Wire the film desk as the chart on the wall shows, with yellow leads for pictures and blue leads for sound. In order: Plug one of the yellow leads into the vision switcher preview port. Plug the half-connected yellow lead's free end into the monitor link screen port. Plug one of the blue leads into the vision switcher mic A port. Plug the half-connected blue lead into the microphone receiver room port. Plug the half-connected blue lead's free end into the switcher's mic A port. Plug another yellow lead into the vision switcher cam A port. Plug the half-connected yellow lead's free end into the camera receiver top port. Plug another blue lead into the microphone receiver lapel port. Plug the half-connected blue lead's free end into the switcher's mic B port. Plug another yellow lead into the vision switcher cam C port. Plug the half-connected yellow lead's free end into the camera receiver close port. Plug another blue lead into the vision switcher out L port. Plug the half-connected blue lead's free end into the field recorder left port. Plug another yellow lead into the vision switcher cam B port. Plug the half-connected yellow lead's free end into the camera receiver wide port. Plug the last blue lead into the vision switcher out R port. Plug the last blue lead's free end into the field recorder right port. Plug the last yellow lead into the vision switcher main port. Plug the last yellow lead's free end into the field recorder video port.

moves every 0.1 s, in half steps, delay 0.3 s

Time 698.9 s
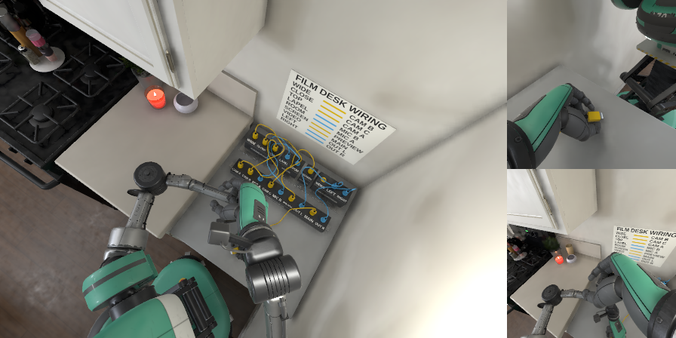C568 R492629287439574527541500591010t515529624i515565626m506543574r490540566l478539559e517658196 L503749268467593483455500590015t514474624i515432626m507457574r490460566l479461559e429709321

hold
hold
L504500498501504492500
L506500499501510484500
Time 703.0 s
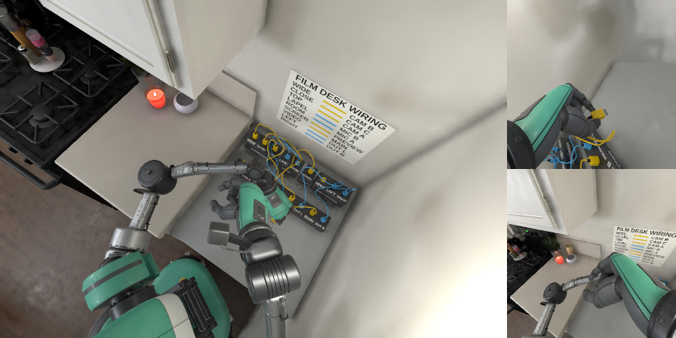C568 R491629287439574527541500591010t515529624i515565626m506543574r490540566l478539559e517658196 L538716295527596492450521584006t516468624i516440625m507455562r490457556l478458551e437701320

L585492563524482478500e544490482
L585500561526482480500e550492478
L585504561527482484500e557492471
L583510559529482486500e559492467
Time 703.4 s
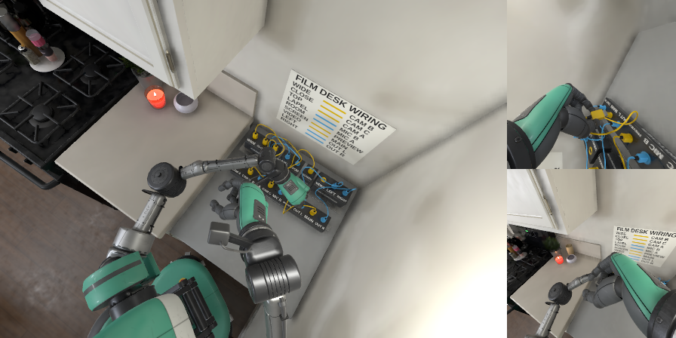C568 R492629287439574527541500591010t515529624i515565626m506543574r490540566l478539559e517658196 L556713310542590509443519580005t515468624i516439625m507455562r490457556l478458551e445699317

L578514555529482488500e557492463
L570524548531482491500e553496462
L563528541531482493500
L553534535530484497500
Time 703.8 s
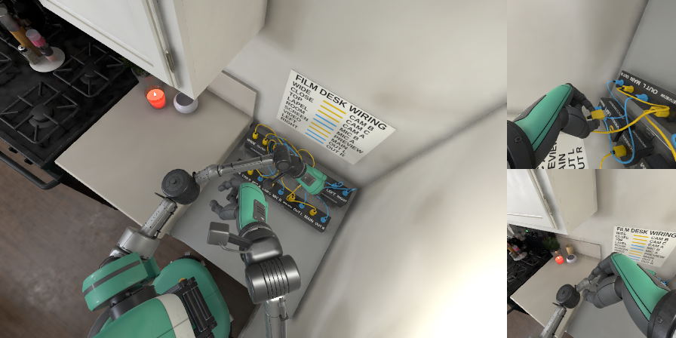C568 R492629287439574527541500591010t515529624i515565626m506543574r490540566l478539559e517658196 L574714324549582531435511575005t515468624i516439625m507455562r490457556l478458551e457697311

L544536526530484501500
L533536519526486502500
L521534512520490502500
L511530507512494501500
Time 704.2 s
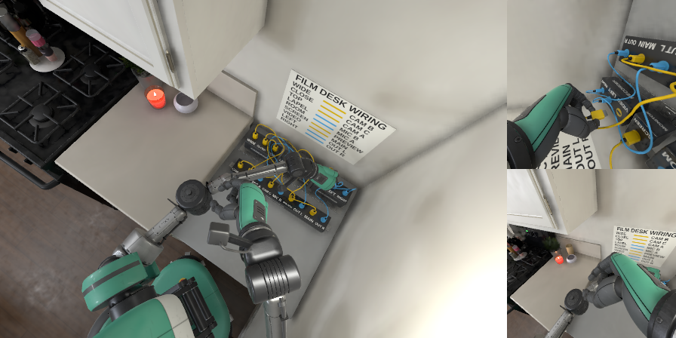C568 R492629287439574527541500591010t515529624i515565626m506543574r490540566l478539559e517658196 L586719333546571553426498567005t515468624i516439625m507455562r490457556l478458551e468697303

L506522502
L504512500
hold
hold
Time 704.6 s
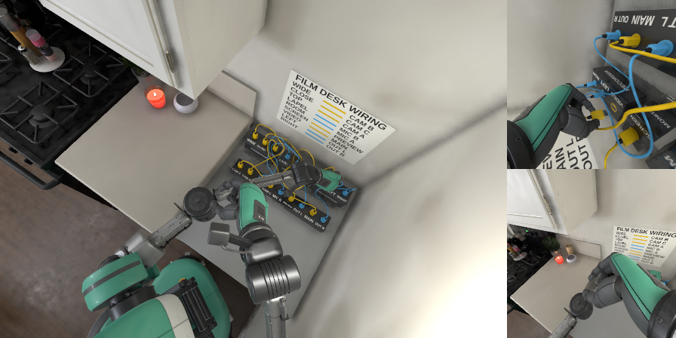C568 R492629287439574527541500591010t515529624i515565626m506543574r490540566l478539559e517658196 L590726336541565564422489561005t515468624i516439625m507455562r490457556l478458551e473698298

Lt504467486i506532485
L498500500
hold
hold
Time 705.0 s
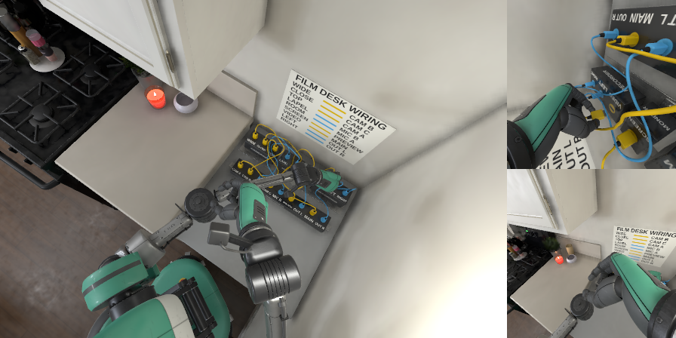C568 R492629287439574527541500591010t515529624i515565626m506543574r490540566l478539559e517658196 L591727336541565564422489562005t515468624i516439625m507455562r490457556l478458551e474699297

hold
L492502495495492488500
L487506489490484477500
L487512493490488481500
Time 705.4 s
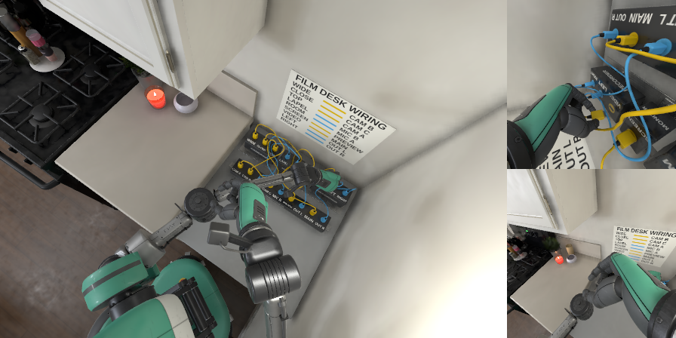C568 R492629287439574527541500591010t515529624i515565626m506543574r490540566l478539559e517658196 L590727336541565564422489562005t514467624i516439626m507455562r490457556l478458551e474699298

L494510496
L500508498
hold
hold
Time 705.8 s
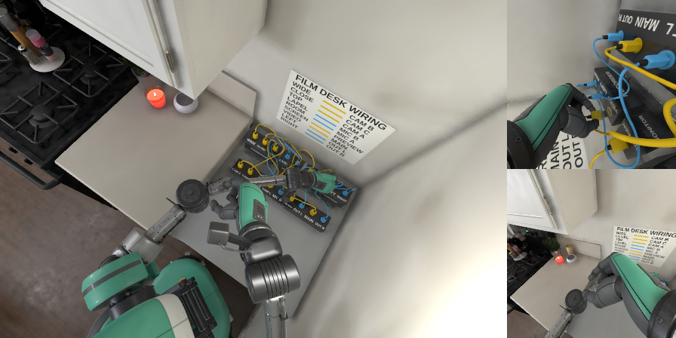C568 R491629287439574527541500591010t515529624i515565626m506543574r490540566l478539559e517658196 L589728335544564564417501556005t513467624i516439626m507455562r490457556l478458551e466700305

hold
hold
hold
hold
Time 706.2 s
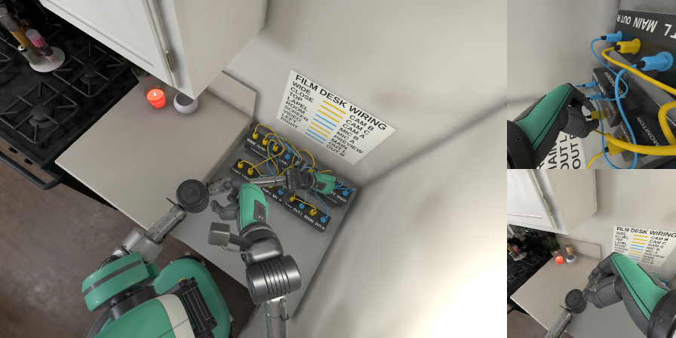C568 R492629287439574527541500591010t515529624i515565626m506543574r490540566l478539559e517658196 L589730335544564563417502556005t513467624i516439626m507455562r490457556l478458551e466701305

L500500498495498494500
L498500500489496487500e487500513
L498500502487496485500
L498498500487496487500
L500498498493498491500
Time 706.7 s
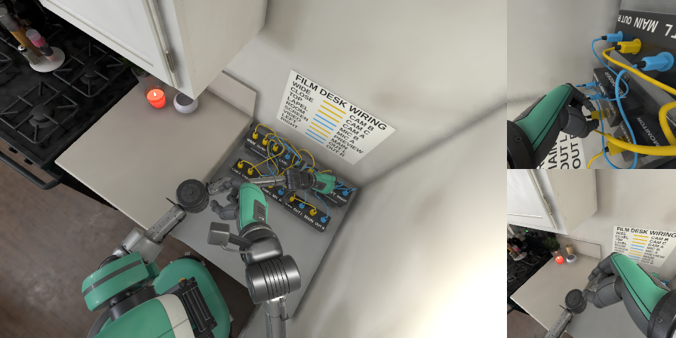C568 R492629287439574527541500591010t515529624i515565626m506543574r490540566l478539559e517658196 L589729335545564563417504555005t513467624i516439626m507455562r490457556l478458551e466701305

hold
L500502500
L498504500500500500500
L498504502
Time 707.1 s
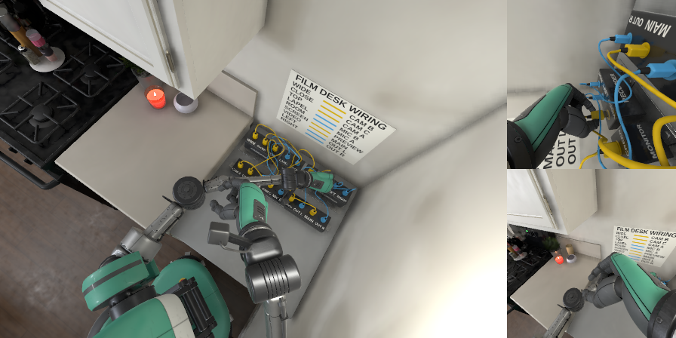C568 R491629287439574527541500591010t515529624i515565626m506543574r490540566l478539559e517658196 L589729335549565559416516552005t513467624i516439626m507455562r490457556l478458551e463702308

L498502502
L496500502
L496500502
L498500502502500502500i506533483
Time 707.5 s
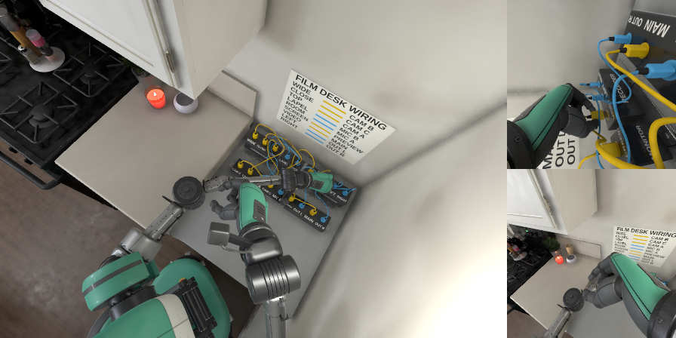C568 R492629287439574527541500591010t515529624i515565626m506543574r490540566l478539559e517658196 L589730335549564559416516552005t513467624i516439626m507455562r490457556l478458551e463702308

L500502500503500506500
L502502498503500506500
L502502496503500506500
L502504498503500506500
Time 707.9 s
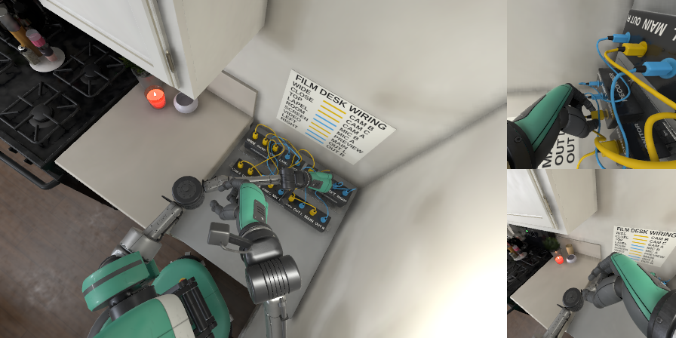C568 R491629287439574527541500591010t515529624i515565626m506543574r490540566l478539559e517658196 L588730335549564559416516552005t513467624i516439626m507455562r490457556l478458551e462703308

L500504500
L500504502502500502500
hold
hold
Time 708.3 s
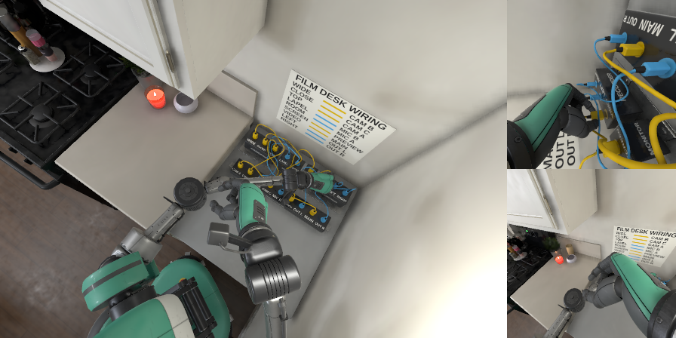C568 R491629287439574527541500591010t515529624i515565626m506543574r490540566l478539559e517658196 L589731335546565561416510553005t512467624i515439626m507455562r490457556l478458551e464702307

hold
L498506502500496500500
L498508502500492500500
L496510504500500502500
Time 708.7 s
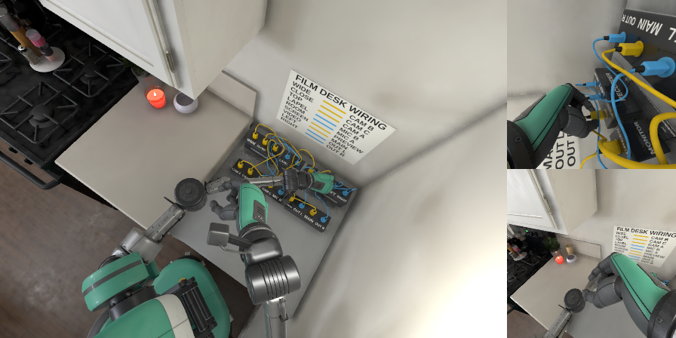C568 R491629287439574527541500591010t515529624i515565626m506543574r490540566l478539559e517658196 L589731335545565561416509553005t512467624i515439626m507455562r490457556l478458551e465702306

L496512506500506502500
L497514508498494502500
L498516506498482502500
L498516506500490502500
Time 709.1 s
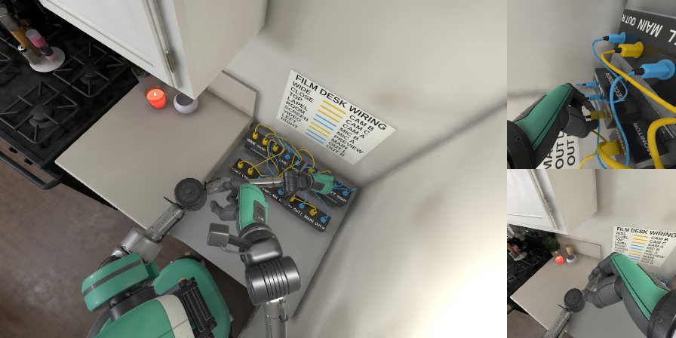C568 R491629287439574527541500591010t515529624i515565626m506543574r490540566l478539559e517658196 L588731334545564562415509552005t512467624i515439626m507455562r490457556l478458551e464701307

L495516508500504502500
L495518510
L495518510
L495518510
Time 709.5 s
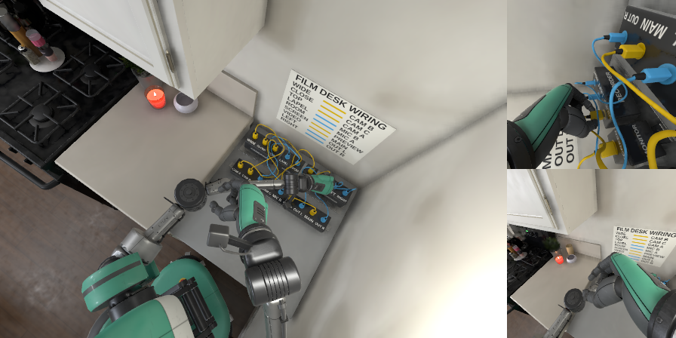C568 R491629287439574527541500591010t515529624i515565626m506543574r490540566l478539559e517658196 L588732334542565564413510548005t511467624i515439626m507455562r490457556l478458551e465701306

hold
hold
hold
L495518510
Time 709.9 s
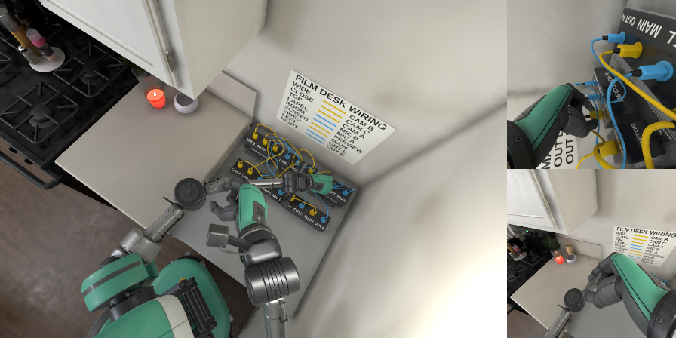C568 R491629287439574527541500591010t515529624i515565626m506543574r490540566l478539559e517658196 L588732334544565563414510550004t511466624i515438626m507455562r490457556l478458551e464702307

L495520512
L497522512
L497524510
hold
L495522510
hold
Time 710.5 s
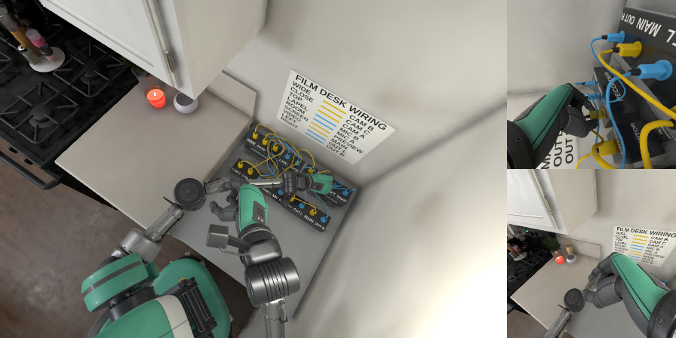C568 R491629287439574527541500591010t515529624i515565626m506543574r490540566l478539559e517658196 L588732335544564563414510550004t511465624i515438626m507455562r490457556l478458551e464702307

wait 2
L495524512500494504500
L495526512500488504500e502494498
L497526512500490504500
L497524512
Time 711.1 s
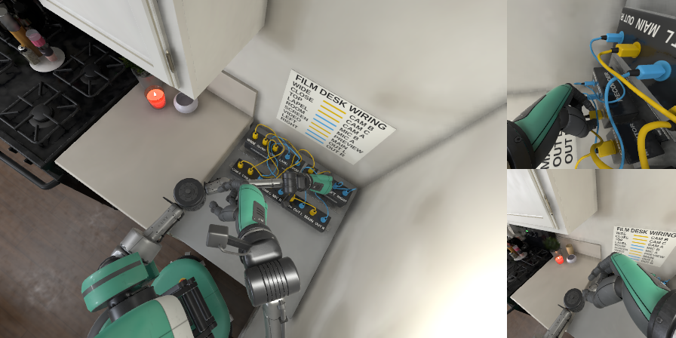C568 R491629287439574527541500591010t515529624i515565626m506543574r490540566l478539559e517658196 L588732335544564563414511550004t510465624i515437626m507455562r490457556l478458551e464702307

hold
hold
hold
hold
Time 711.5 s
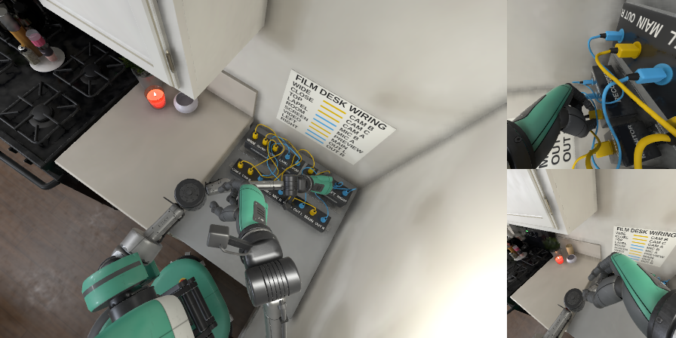C568 R491629287439574527541500591010t515529624i515565626m506543574r490540566l478539559e517658196 L588733335541564565412510546004t509465623i515437626m507455562r490457556l478458551e465701306

hold
L495512508
L498504504
L500498502
L500494500
L498496500
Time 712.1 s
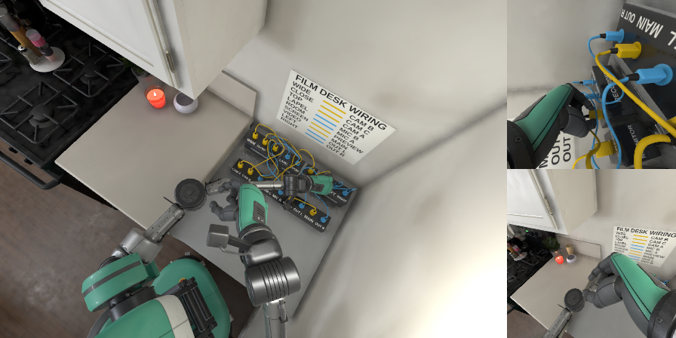C568 R491629287439574527541500591010t515529624i515565626m506543574r490540566l478539559e517658196 L588733335541564565412510546004t509464623i515437626m507455562r490457556l478458551e465701306

L498500500i507535484
Lt507478491i505526489m500500502r500501502l500501501
Lt505495498i501509497m500501504r500501503l501502503
Lt504507500i500497499m499501509r500502508l501502507
Lt505509501i500495500m499501506r500501505l501501504
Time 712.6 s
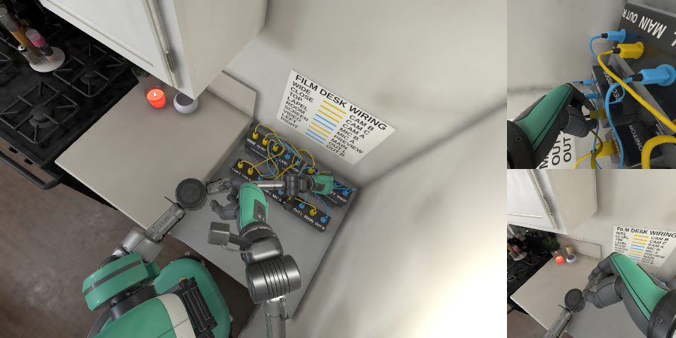C568 R492629287439574527541500591010t515529624i515565626m506543574r490540566l478539559e517658196 L588733335540565565411509545004t511465624i515437626m507455562r490457556l478458551e465700306

L498500500t504509501i500495500
Lt502507501m500500502r500500502l500500502
Lt501502500i500499500m500500502l500501502
L500498498i500501500m500500502r500500502l500500502
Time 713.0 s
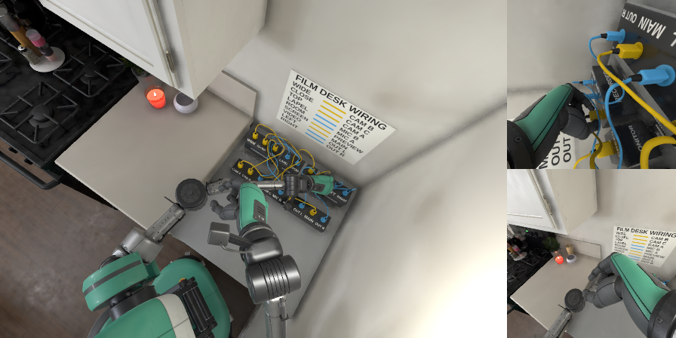C568 R492629287439574527541500591010t515529624i515565626m506543574r490540566l478539559e517658196 L588733335540565565411509545010t514470624i515434625m506457570r490459563l479461557e465700306

L495484494t499499500m500500502r500500502
L489468487500502502500t499499500m500500502r500501501
L483458483499506508500r500501501
L482458478499512514500
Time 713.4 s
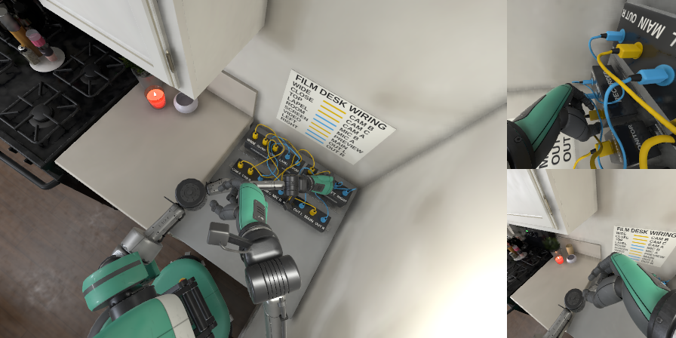C568 R491629287439574527541500591010t515529624i515565626m506543574r490540566l478539559e517658196 L588733335540565565411509545016t516475624i515431626m506457572r490459564l478461559e465700306

L482462478497514514500
L484472481497512514500
L491484489499508508500
hold
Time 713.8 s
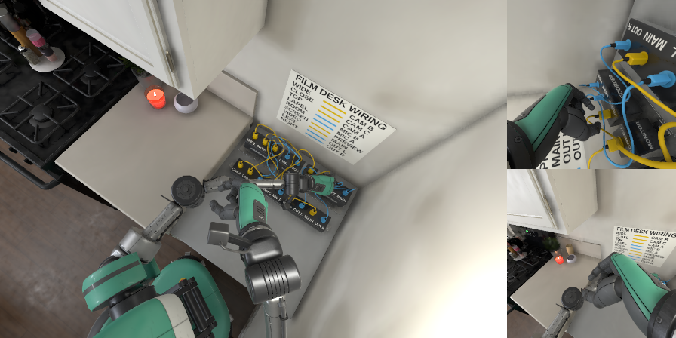C568 R491629287439574527541500591010t515529624i515565626m506543574r490540566l478539559e517658196 L585726331539567563413505549015t515475624i515432626m506457574r490460566l478461559e463697307

hold
L500500500
hold
L495490494
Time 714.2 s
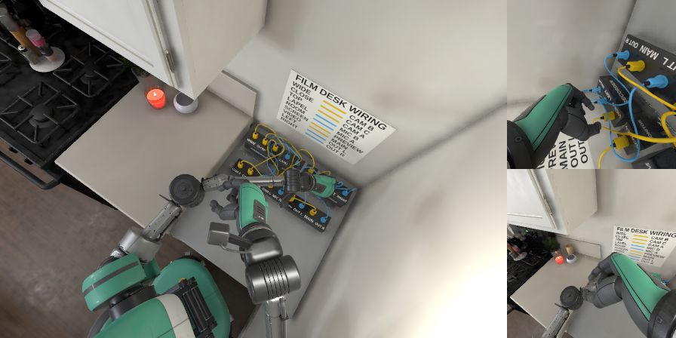C568 R491629287439574527541500591010t515529624i515565626m506543574r490540566l478539559e517658196 L583722328539570560416500554015t515475624i515432626m506457574r490460566l478461559e462695307

L486474481500496500500e483480507
L469460465500494500500t500501500i500499500e473466514
L448454447500494500500e454462522
L431456438498494502500t500503500i500496500e444464525
L421462433498494502500t500503500
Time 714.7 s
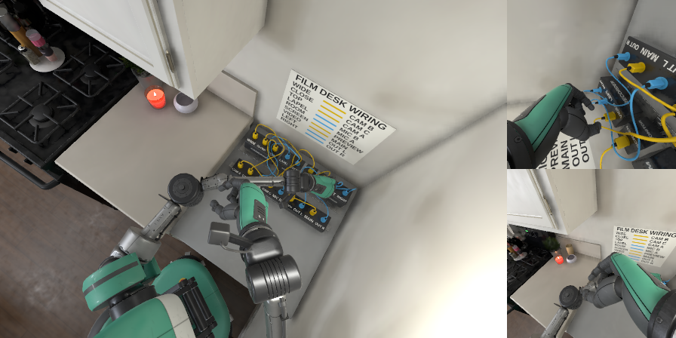C568 R492629287439574527541500591010t515529624i515565626m506543574r490540566l478539559e517658196 L582720327538570560416500554015t515475624i515432626m506457574r490460566l478461559e461693308

L419470433500494502500t500504500i500496500
L417478433500494500500t500504500
L415484433498492500500t500504500i499496500
L413488434498492502500t500504500e451486512
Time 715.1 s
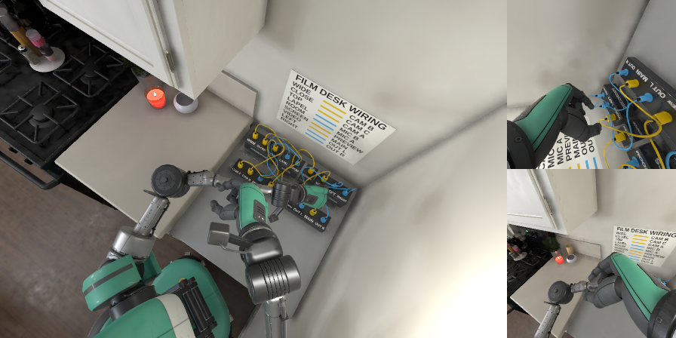C568 R491629287439574527541500591010t515529624i515565626m506543574r490540566l478539559e517658196 L569711314536570561413500550020t515477624i515429626m506457574r490460566l478461559e450686313

L415490437500494502500t500504500i500496500e457482506
L419492439500494502500t500504500i500496500e461484505
L432496448500494502500t500503500
L453498464500494502500t500504500i500496500
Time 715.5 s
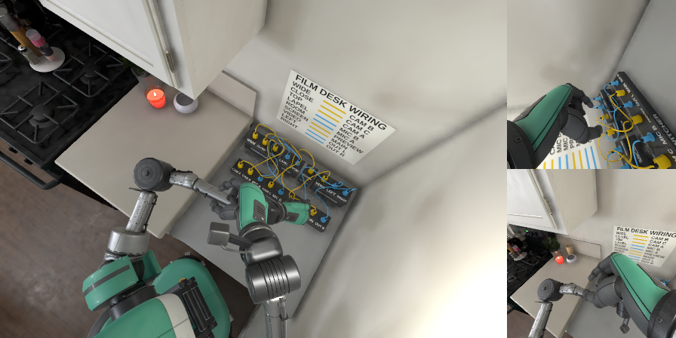C568 R491629287439574527541500591010t515529624i515565626m506543574r490540566l478539559e517658196 L551707300533570563411501546026t515482624i515424626m506457574r490460566l478461559e438683316

L474500480
L489500491
hold
hold
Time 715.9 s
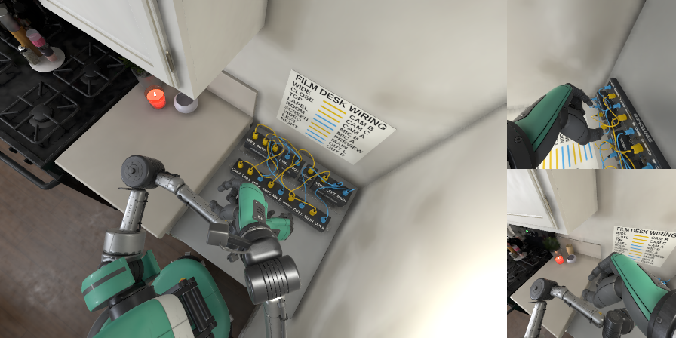C568 R491629287439574527541500591010t515529624i515565626m506543574r490540566l478539559e517658196 L537706290531570565409501542033t515486624i515420626m506457574r490460566l478461559e432681317

hold
hold
hold
hold
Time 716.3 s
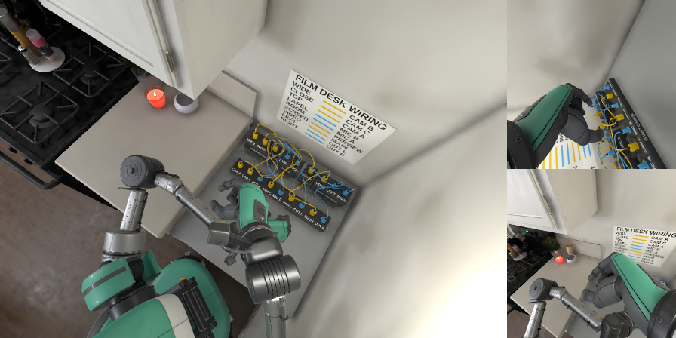C568 R492629287439574527541500591010t515529624i515565626m506543574r490540566l478539559e517658196 L536706289530570565409500542036t515488624i515418626m506457574r490460566l478461559e432681317

hold
hold
hold
hold
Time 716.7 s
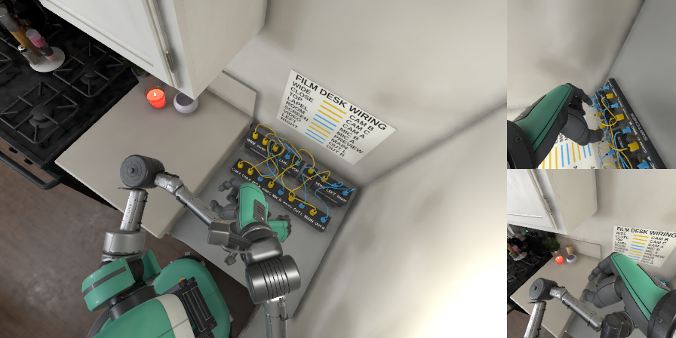C568 R491629287439574527541500591010t515529624i515565626m506543574r490540566l478539559e517658196 L536706289530570565409500542036t515488624i515418626m506457574r490460566l478461559e432681317

hold
hold
hold
hold
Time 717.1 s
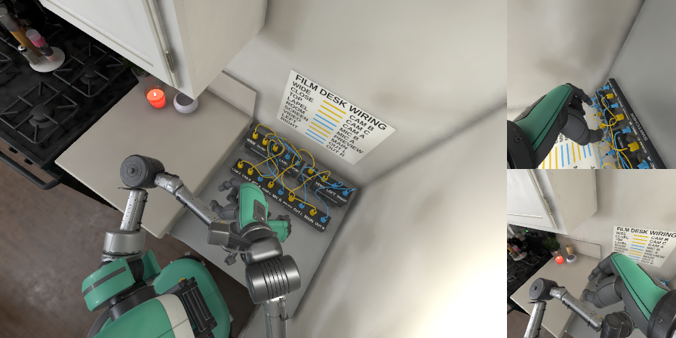C568 R491629287439574527541500591010t515529624i515565626m506543574r490540566l478539559e517658196 L536706289530570565409500542036t515488624i515418626m506457574r490460566l478461559e432681317

done
